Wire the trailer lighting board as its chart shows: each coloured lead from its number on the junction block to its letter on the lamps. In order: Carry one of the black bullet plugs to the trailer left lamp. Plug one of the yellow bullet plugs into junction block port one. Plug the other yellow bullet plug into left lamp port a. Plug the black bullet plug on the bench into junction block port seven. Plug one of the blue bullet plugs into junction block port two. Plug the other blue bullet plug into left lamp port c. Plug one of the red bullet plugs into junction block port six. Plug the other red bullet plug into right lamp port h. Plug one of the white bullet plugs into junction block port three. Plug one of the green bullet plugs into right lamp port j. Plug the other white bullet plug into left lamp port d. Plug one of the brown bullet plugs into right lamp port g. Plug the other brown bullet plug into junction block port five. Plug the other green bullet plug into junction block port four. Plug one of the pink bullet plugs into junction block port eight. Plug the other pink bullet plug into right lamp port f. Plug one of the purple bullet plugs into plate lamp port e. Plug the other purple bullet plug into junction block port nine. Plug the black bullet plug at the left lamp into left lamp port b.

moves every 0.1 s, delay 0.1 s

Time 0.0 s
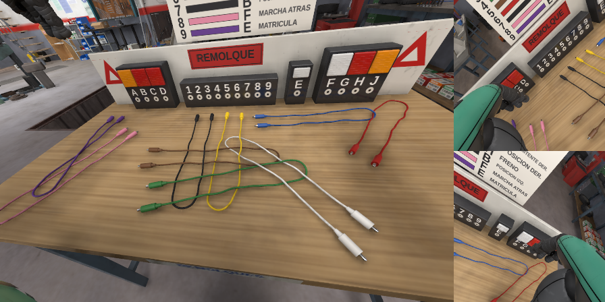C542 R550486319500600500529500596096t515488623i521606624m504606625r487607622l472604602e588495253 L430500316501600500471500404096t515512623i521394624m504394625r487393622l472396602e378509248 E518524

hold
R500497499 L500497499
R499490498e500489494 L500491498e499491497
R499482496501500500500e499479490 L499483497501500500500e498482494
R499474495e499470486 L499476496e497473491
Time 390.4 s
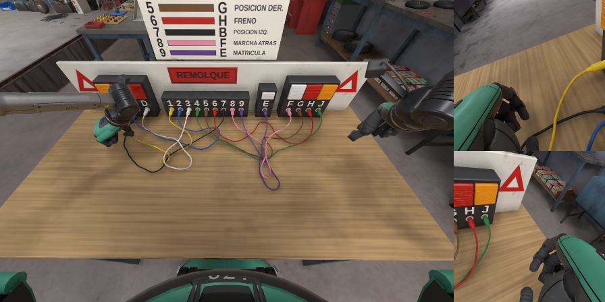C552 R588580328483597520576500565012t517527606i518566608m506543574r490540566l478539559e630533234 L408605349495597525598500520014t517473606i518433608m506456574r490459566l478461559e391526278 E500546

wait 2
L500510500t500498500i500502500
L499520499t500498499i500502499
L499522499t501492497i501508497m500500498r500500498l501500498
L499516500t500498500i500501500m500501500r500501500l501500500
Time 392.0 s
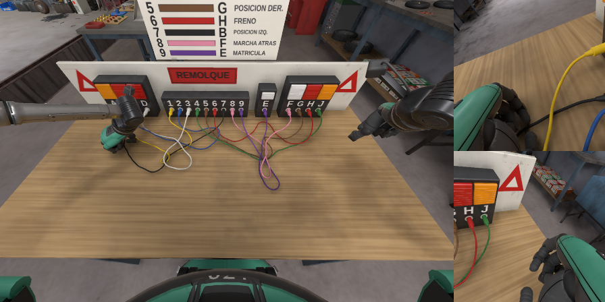C552 R588580328483597520576500565012t517527606i518566608m506543574r490540566l478539559e629533235 L408614349495597526598500520004t518466606i518439608m506456574r490460566l479461559e393530280 E500546

Lt500497500i500505500
Li500505500
Li501505500
Lt500498500i501505499
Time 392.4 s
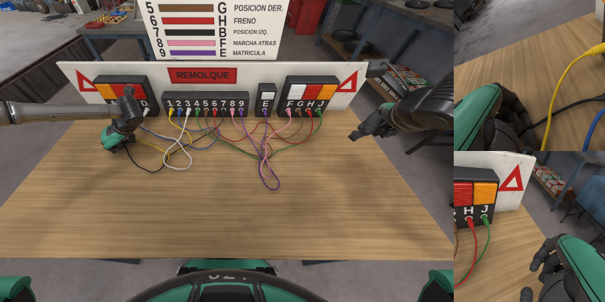C552 R588580328483597520576500565012t517527606i518566608m506543574r490540566l478539559e629533235 L408614349495597526598500520000t518463606i519445608m506457574r490460566l479461559e393530280 E500546

Lt500498500i501505499
Lt499498500i500504499
Lt499497501i500504499
L499500500t499496501i500505499
L499499500t500496498i501505497
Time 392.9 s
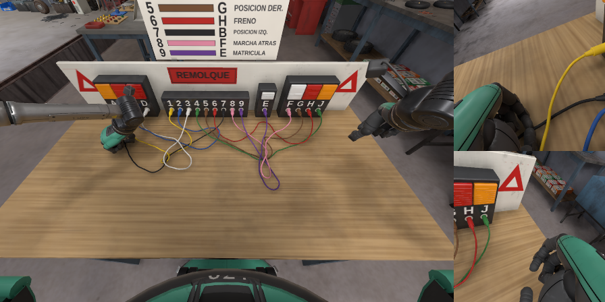C552 R588580328483597520576500565012t517527606i518566608m506543574r490540566l478539559e629533235 L408614349495597526598500520000t518462606i519448608m506457574r490460566l479461559e393530280 E500546

L499497500t501487492i503513491m500500497r500500497l500500498
L499493500t503480485i505519483l501500497
L500489500t503480486i505519484m500500497r500500497
L501487500t502484489i504516488m500500497r500500497l501499497
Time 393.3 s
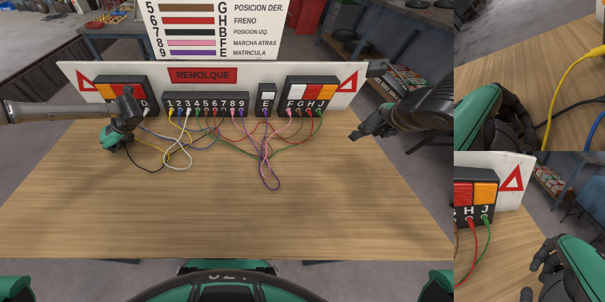C552 R588580328483597520576500565012t517527606i518566608m506543574r490540566l478539559e630533234 L407612349495597525598500520000t518461607i519449608m507456571r490460563l479461557e392529279 E500546

L501489500t501488493i502512492m500500497r500500497
Lt501489494i502511493m500500497l500500498
Lm500500497r500500497l500500498
Li502511492m500500497l500500498
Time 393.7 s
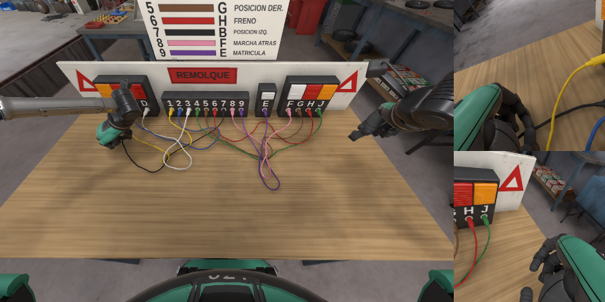C552 R588580328483597520576500564012t517527606i518566608m506543574r490540566l478539559e630533235 L408609349495597525598500520000t518461607i520449609m507456568r490460560l479460555e392528279 E500546

Lm500500497r500499497l500499498
L500498499m500500497l500499498
L500492497
L499485492m500499498r500499499l500499499
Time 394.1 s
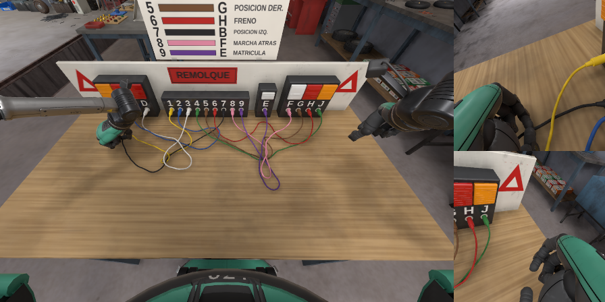C552 R588580328483597520576500564012t517527606i518566608m506543574r490540566l478539559e630533234 L408608349495597525598500520000t518461607i519449609m507456564r490459557l478459552e391528278 E500546

L499481480l500499499
L499482468
R500499499 L499488460t501488492i503512491r499499499
L498496457t501486491i503514490
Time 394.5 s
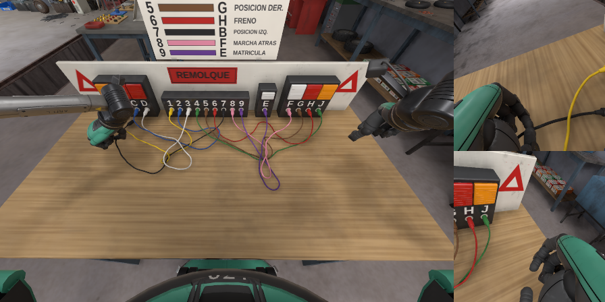C552 R588580328483597520576500565012t517527606i518566608m506543574r490540566l478539559e630533234 L407602342495597526598500520000t518461607i519449609m507455563r490458557l478458551e387526272 E500546

L498504455t502484489i504516488r500499499
L498509457t502482488i504517486
L499515459t503480486i505519484
L499520462t503478484i505521482
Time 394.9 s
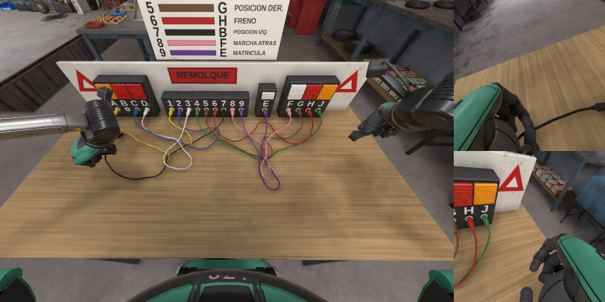C552 R588580328483597520576500565012t517527606i518566608m506543574r490540566l478539559e630533234 L407603325494596526598500520000t518461607i519449609m507455563r490457556l478458551e380528260 E500546

L499522471t503479486i505519484
L499521482t502483489i504516488m500499499r499499499
L500516492t501488492i503512491l500499499
L500511497t501489493i502511492e499507499
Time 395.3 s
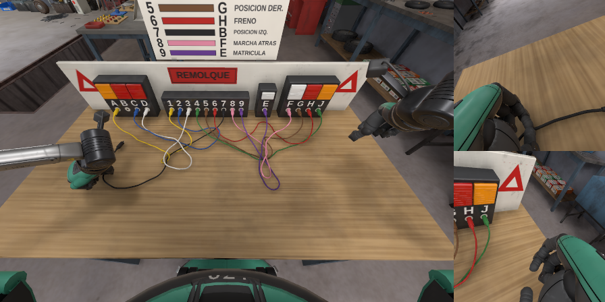C552 R588580328483597520576500564012t517527606i518566608m506543574r490540566l478539559e630533234 L406612313494596526598500520000t518461607i519449609m507455562r490457555l478458551e377532255 E500546

L500505499
Ll501501501
Lt501487493i502512491r500500501
Lt501489493i502511492m500501501
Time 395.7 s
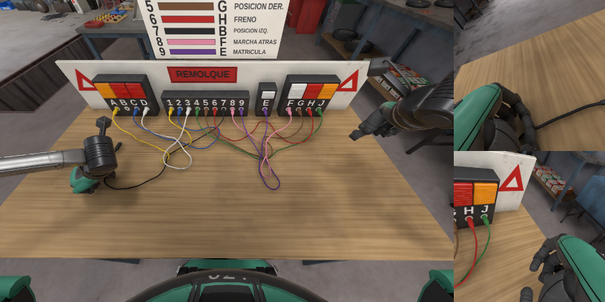C552 R588579328483597520576500565012t517527606i518566608m506543574r490540566l478539559e630533234 L406613312494597525598500520000t518461607i520449609m507454562r490457555l478457550e377533254 E500546

hold
hold
hold
Lt500495496i501504495m500500502r500501502l500501501
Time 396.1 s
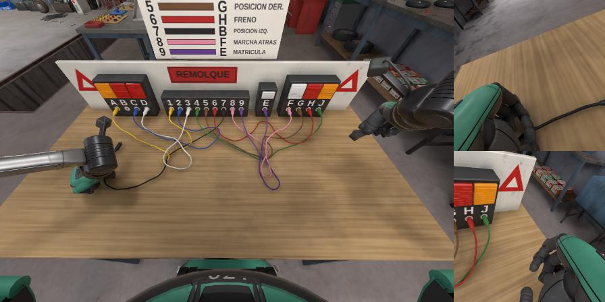C552 R588579328483597520576500564012t517527606i518566608m506543574r490540566l478539559e630533234 L406613312494597525598500520000t518461607i519449609m507455563r490457556l478458551e377533254 E500546

Lt500504499i499492498m500501505r500502506l501502506
Lt499511501i498485499m500501509l500501505
Lt499513502i498485500m500501506l500501504
Lt500509502i499490501r500500502
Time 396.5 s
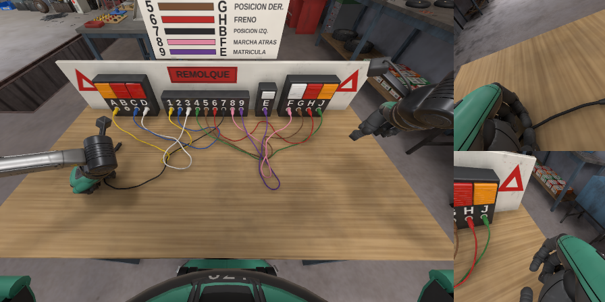C552 R588579328483597520576500564012t517527606i518566608m506543574r490540566l478539559e630533234 L406613312494597525598500520000t518465606i519442607m507456568r490459561l479460555e377533254 E500546

Lt500503499i500497500m499500504r500500502l500500502
Lr500500502l501500502
Lr500500502
L500499500r500500502l501500501
